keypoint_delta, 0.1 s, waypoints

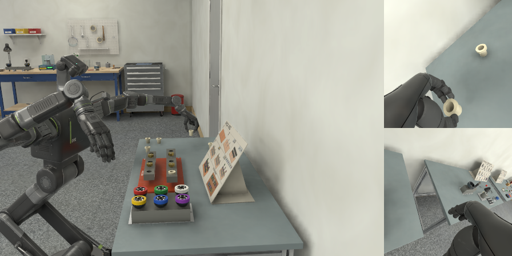R -304 385 1106, 0 100 0, 72 0 -70, 96, tips 15 -12 123, 21 106 124, 4 106 125, -13 107 122, -28 104 102. L -10 628 2256, 0 100 0, -100 0 0, 27, tips 15 -25 124, 24 -66 126, 6 -66 125, -10 -40 59, -21 -40 54. Base. Camera 706, 0 26 97, 100 1 0

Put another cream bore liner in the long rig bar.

R500500500499501499501500501 L516435438516500500486500500t502484496i499509498m500507497r499499497l500498497 B500500500
